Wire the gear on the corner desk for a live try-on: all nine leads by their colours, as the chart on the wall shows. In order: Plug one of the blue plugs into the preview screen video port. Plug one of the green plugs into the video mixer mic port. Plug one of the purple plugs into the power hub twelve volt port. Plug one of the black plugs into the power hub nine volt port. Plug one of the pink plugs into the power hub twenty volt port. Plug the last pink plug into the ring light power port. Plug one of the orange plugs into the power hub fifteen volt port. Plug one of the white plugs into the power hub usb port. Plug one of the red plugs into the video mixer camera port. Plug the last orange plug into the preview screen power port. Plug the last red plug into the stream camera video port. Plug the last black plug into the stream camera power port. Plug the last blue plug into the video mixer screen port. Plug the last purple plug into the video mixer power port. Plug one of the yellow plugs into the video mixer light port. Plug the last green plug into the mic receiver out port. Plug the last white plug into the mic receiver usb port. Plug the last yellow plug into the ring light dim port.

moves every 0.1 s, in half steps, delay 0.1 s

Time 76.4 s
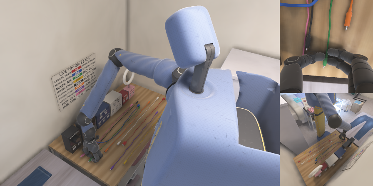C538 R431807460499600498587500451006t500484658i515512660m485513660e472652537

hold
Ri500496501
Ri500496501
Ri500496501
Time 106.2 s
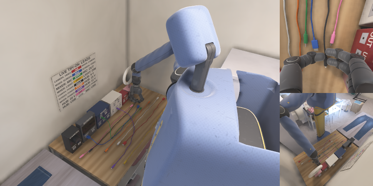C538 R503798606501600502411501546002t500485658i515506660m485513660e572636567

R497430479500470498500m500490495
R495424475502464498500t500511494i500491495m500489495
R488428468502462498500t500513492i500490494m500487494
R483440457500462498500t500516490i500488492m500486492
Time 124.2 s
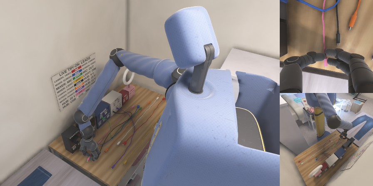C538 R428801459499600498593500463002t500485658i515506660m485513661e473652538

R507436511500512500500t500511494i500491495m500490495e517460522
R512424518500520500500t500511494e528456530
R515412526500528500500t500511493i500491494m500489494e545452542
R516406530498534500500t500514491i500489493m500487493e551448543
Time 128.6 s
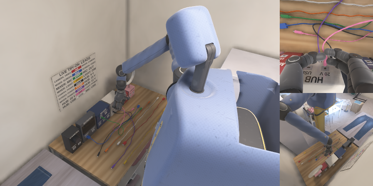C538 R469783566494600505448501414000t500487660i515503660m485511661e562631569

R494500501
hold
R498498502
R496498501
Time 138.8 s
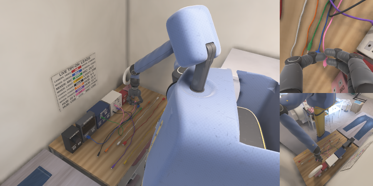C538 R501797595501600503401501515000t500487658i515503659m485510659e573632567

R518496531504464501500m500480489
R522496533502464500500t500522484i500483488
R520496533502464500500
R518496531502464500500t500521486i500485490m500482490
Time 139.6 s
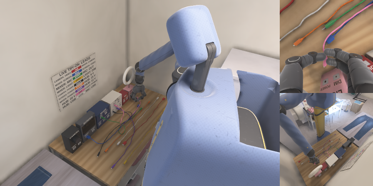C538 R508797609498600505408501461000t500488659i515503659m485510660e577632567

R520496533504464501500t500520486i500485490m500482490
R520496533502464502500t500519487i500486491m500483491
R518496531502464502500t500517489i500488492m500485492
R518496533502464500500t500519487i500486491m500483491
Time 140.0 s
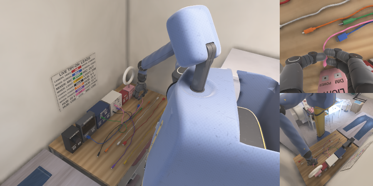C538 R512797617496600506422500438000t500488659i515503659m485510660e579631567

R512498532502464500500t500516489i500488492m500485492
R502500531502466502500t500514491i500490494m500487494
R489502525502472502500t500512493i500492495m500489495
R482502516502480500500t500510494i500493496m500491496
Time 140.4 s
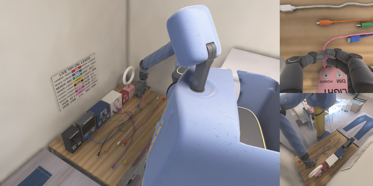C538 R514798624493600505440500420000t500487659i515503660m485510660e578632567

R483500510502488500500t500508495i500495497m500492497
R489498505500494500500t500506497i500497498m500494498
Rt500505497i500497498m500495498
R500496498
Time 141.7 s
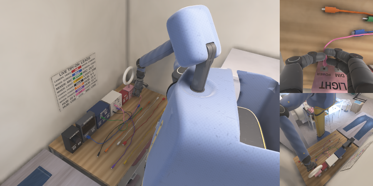C538 R507797628494600505449501414000t500486660i515504661m485510661e570635568

R496498501
R498500500t500507496i500495497m500493497
R496498499
R496496501t500508495m500493496
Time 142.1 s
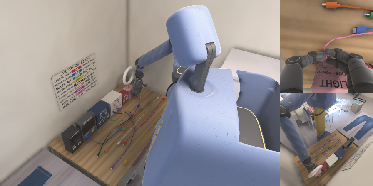C538 R506798629494600505449501414000t500486660i515504661m485510661e569635568

R494496501e476506501
R492496503t500509494i500494496m500492496e474508501
R489494505t500510494i500493496e472506500
R489496505m500491496e472510500
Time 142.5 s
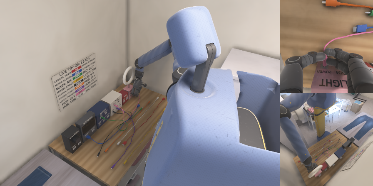C538 R505798630494600505449501414000t500486660i515504661m485510661e567635568

R485496506e472514500
R485496506t500511493i500492495e470512500
R485494506m500490495
R483496506t500510494i500493496m500491496
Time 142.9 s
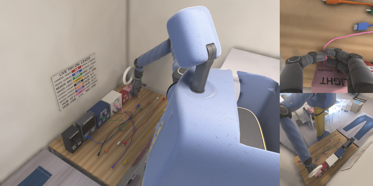C538 R504798631494600505449501414000t500487660i515503661m485510661e565635568

Rt500508495i500495496m500492496
R485496506t500507496i500496497m500493497
Rt500505497i500497498m500495498
hold
hold
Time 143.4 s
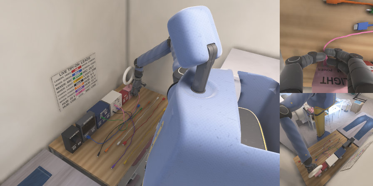C538 R504798631494600505449501414000t500487659i515504660m485511661e565635568

R490496503t500503498i500499499m500496499
R496496501t500498498i500507499m500502499
R498496500t500492499i500515500m500509499
R498494500500502500500t500490500i500517500m500511500
R505480495500508500500t500491500i500514500
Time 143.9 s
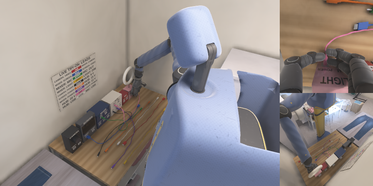C538 R503798631494600505449501414005t500484658i515510660m485513660e565635568

R513464490500518500500i500507500m500505500
R522462485500528500500t500499500i500502500
R527472481498534500500
R531482480498536498500
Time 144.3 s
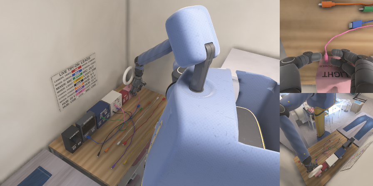C538 R505793630494600506439501421024t500475658i515522660m485522660e571633568

R531488478498536498500
R533492478498536498500
R531494478498536500500
R533494478498536500500
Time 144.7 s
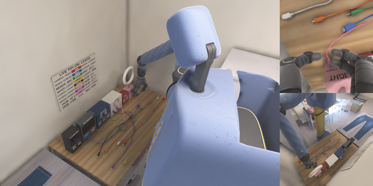C538 R512790625497600506418501443024t500476659i515522660m485522660e580631567

R533494476498536500500
R533496476498536500500
R533496476498536500500
R533496476498536500500
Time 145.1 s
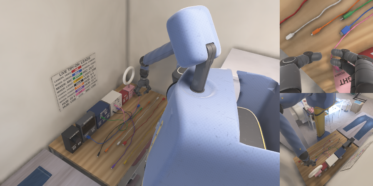C538 R520790621499600505406501467024t500476659i515522660m485522660e586629566

R531496476498536500500
R533496476498538500500
R530498474498538500500
R524498471498536500500
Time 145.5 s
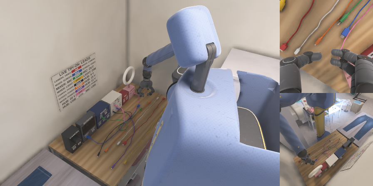C538 R525790616500600504400501491024t500476659i515522660m485522660e590628565

R516496468498536500500
R514496468498536500500
R512500467498536500500
R511514477498536502500
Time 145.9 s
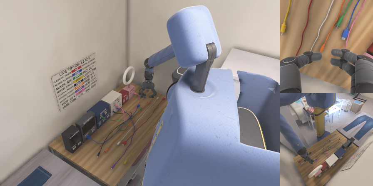C538 R529790610501600503402501518024t500476659i515522660m485522660e594626564

R510526487498534502500
R505530493500528500500
R501528496500520500500
R502520498500512500500
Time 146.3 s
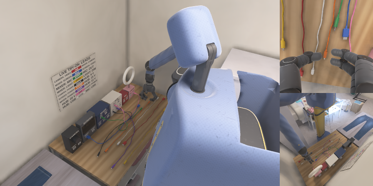C538 R531795607502600502409501542024t500476659i515522660m485522660e592628564

R502510498500506500500
hold
hold
hold
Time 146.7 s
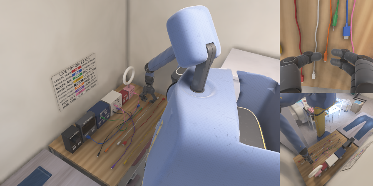C538 R531799607502600501412501547024t500476659i515522660m485522660e589629565

hold
R502520500t500501500
R504540502i500499500m500499500
R504536501
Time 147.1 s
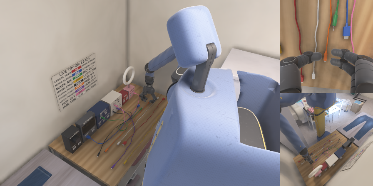C538 R531800607502600501412501547023t500476659i515522660m485522660e588630565

R502520498
R504510499
R504508497
hold
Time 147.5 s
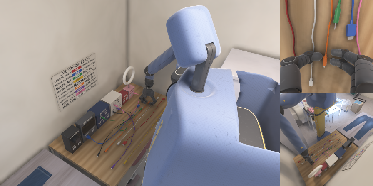C538 R531806608502600501412501547021t500477658i515521659m485521660e584632566

hold
Rt500501500m500499500
Rt500504499i500497500m500497499
Rt500506498i500495499m500495499
R504502497t500504498i500496499
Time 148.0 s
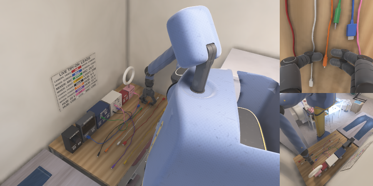C538 R531807608502600501412501547020t500479657i515521659m485521659e584632566

R504498497
Rt500501500i500499501
hold
hold
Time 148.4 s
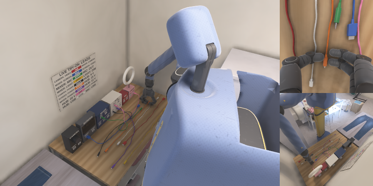C538 R531807608502600501412501547012t500483656i515517657m485516658e584632566

Rt500501501i500499501m500499501
hold
Ri500499501
Rt500501500i500498501m500499500
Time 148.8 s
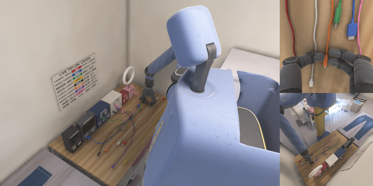C538 R531807608502600502412501547010t500483657i515517658m485516659e584632566

Rm500498500
Rt500501500
Rt500501500
Ri500499501
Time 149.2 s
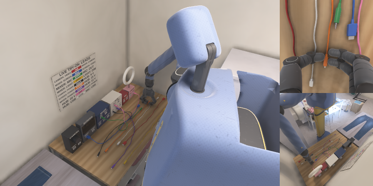C538 R531807608502600502412501547008t500484657i515515658m485514659e584632566

Rt500502500m500499500
hold
Ri500499501
Rm500498500
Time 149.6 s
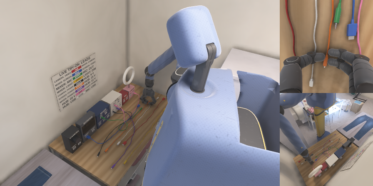C538 R531807608502600501412501547006t500485657i515514658m485514659e584632566

R502498496t500501500
R502492496i500498500
R502486496t500502500
R502480498m500498500
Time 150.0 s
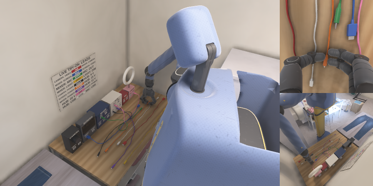C538 R531806608502600501412501547005t500486657i515513659m485514659e585632566

R502476498t500501500i500499500
R500474498i500500501m500499500
R499474496
R501482496i500499500
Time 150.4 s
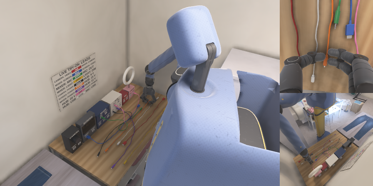C538 R532802608502600502412501547005t500486658i515513659m485514660e587630565

R502492498m500498500
hold
hold
Rm500498499
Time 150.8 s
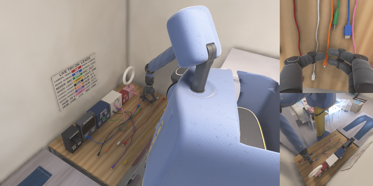C538 R531801608502600502412501547005t500486658i515513660m485514660e588630565

hold
Rt500502500
R497484494500498502500t500505498i500496499m500496498
R492468487500494502500t500508496i500493497m500492496
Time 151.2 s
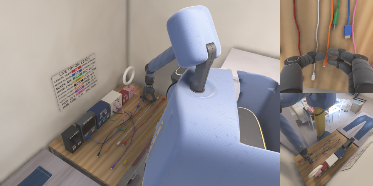C538 R531801608502600501412501547005t500486658i515513660m485513660e588630565

R480456471502484500500t500510494i500491496m500490495
R464454455502474500500
R457456446502466500500t500512493i500492495m500489494
R451456443502462500500t500513493i500492496m500488494
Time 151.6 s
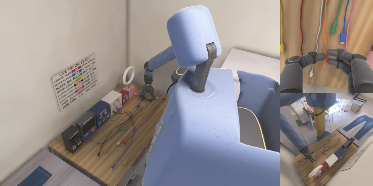C538 R527793603501600503407500537001t500488658i515509659m485513660e593627564

R451460441502462500500t500512493
R451466439500462502500t500514491i500490495m500486493
R450472437500462502500t500512493i500492496m500487494
R450478435502462502500t500514491i500490495m500485493
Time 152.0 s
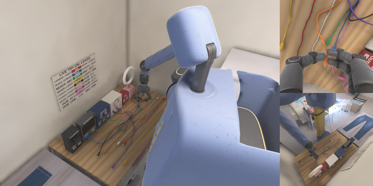C538 R514784589499600504400498505000t500489658i515508659m485513660e594625564

R448484433502462502500t500515490i500490494m500485492
R448490433502462502500t500512493i500492496m500487494
R448498433500462502500t500514492i500491495m500486493
R448502433500462502500t500514491
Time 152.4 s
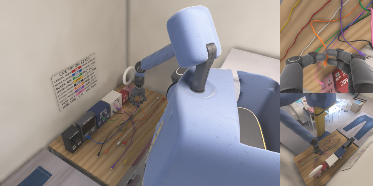C538 R505782577497600505402497481000t500488658i515508659m485513660e591626564

R450506433500462502500
R450510433502460502500t500512493i500492496m500487494
R449514439500462502500t500513492i500492495m500486493
R448520449500464502500t500511493i500493496m500488494e446518509
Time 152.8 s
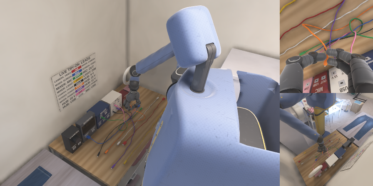C538 R493784563494600504412497453000t500489658i515508659m485513661e583630566

R460526483499466504500t500513492i500491495m500486493e453514506
R475530521501466504500t500511493i500493496m500488494
R497530552500464502500t500513492i500491495m500486493
R511524572500462502500t500516490i500489494m500484492
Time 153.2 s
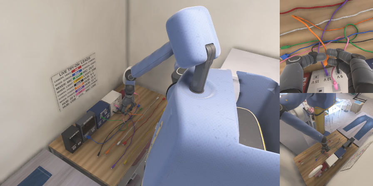C538 R484790559492600502427495432000t500489659i515508660m485513661e574633567

R512522578499462504500t500518488i500488492m500482490
R506520575501466504500t500520486i500486491m500480489
R494516558502476502500t500522484i500484489m500478487
R483510536502486500500t500523483i500483489
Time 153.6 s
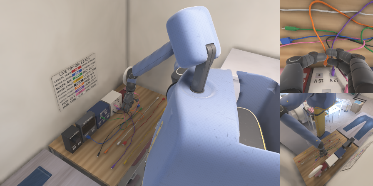C538 R486797577490599498451494413000t500489659i515507659m485513661e572635567

R482504518m500477487
R489500509500498500500
R496498503
hold
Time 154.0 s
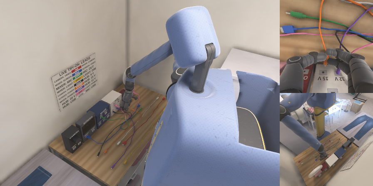C538 R483798581490599498455493411000t500489659i515507659m485512661e569636568

hold
hold
hold
R491492507503498504500
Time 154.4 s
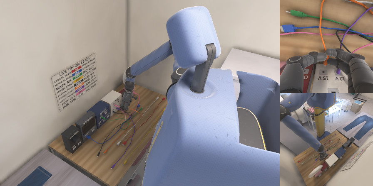C538 R482798581489599498455493411000t500489659i515507659m485512661e569636568

R484490514505496507500
R484492514503496504500
R485494508
R487496506
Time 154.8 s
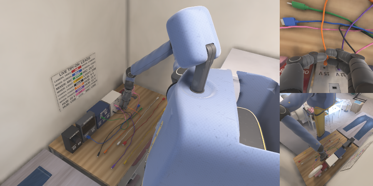C538 R479797584486599500458494409000t500489659i515507659m485512661e569636568

R492498503
R494500501500502500500
R494500501
R494498501
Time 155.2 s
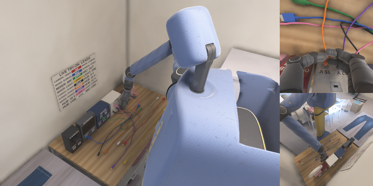C538 R478798585486599500458494409000t500489659i515507659m485512661e568636568

R492496501
R492494501
R490494503
R487496504
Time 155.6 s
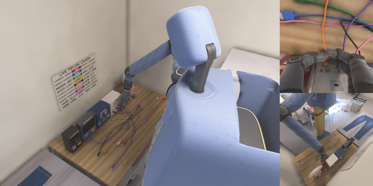C538 R477798586486599500457494410000t500489659i515507659m485512661e567637568

R487496504
R487496504
R485496506
R485496506
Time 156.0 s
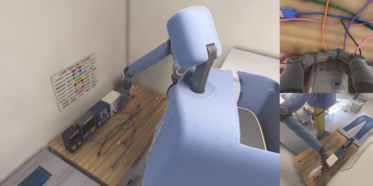C538 R476798587486599500457494410000t500490659i515507659m485513661e565637568

R485496506
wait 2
R490496503t500520485i500486491m500480488
R494496501t500507493i500498496m500491494
R496498499t500492500i500510500m500504498
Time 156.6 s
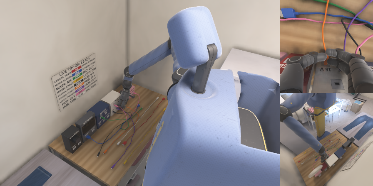C538 R476798587486599500457494410000t500489659i515507659m485513661e566637568

R498494498t500487502i500514501m500509500
R507478495500498500500t500486502i500515502m500510500
R524464487500494498500t500491500i500513501
R544460473500484498500t500497499m500503500
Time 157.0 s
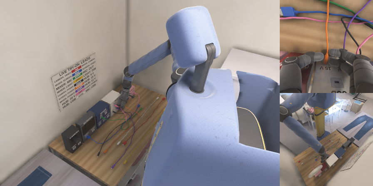C538 R476796586486599500459494409022t500477660i515521660m485521660e569635568

R556466457500474498500t500501499i500502500
R552472440500468498500i500497500
R538476426501464496500
R517484417501462496500
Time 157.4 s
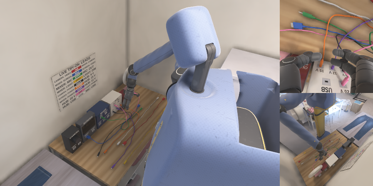C538 R486790578487599499474495404025t500476659i515525660m485523660e578632567

R501488411501462496500
R492492410501464496500
R490494410501464496500e471506504
R486494409500462498500e461504505
